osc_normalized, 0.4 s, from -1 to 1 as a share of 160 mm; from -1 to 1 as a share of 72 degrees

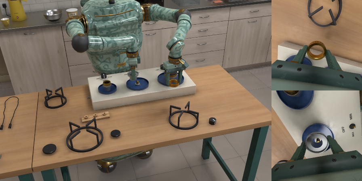R 355 -11 134, -1 -1 -100, -94 35 0, 65. L 576 131 159, 0 -1 -100, -11 -99 1, 58. Base. Camera 1706 -597 947, -77 34 -53, 43 90 -4

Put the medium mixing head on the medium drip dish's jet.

[0.049, 0.135, -0.112, 0.000, -0.004, 0.003, 0.03, 0.000, 0.000, 0.000, 0.000, 0.000, 0.000, 0.16, 0.000, 0.000, 0.000]
